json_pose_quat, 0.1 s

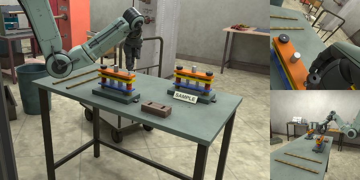R 487 146 177, 0 0 -100, 30 95 0, 24, tips 19 35 149, 31 78 150, 8 78 150, -13 52 67. Base. Camera 218 -998 507, 24 90 -36, 97 -24 4
{"arm": {"position": [0.487, 0.146, 0.177], "rotation": [0.001, 0.151, 0.988, 0.001], "gripper": 0.024, "thumb": [0.019, 0.035, 0.149], "index": [0.031, 0.078, 0.150], "middle": [0.008, 0.078, 0.150], "ring": [-0.013, 0.052, 0.067]}, "base": [0.000, 0.000, 0.000]}

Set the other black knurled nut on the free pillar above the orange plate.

{"arm": {"position": [0.487, 0.145, 0.168], "rotation": [-0.003, 0.151, 0.988, 0.001], "gripper": 0.009, "thumb": [0.021, 0.054, 0.143], "index": [0.029, 0.066, 0.147], "middle": [0.008, 0.070, 0.147], "ring": [-0.013, 0.051, 0.067]}}
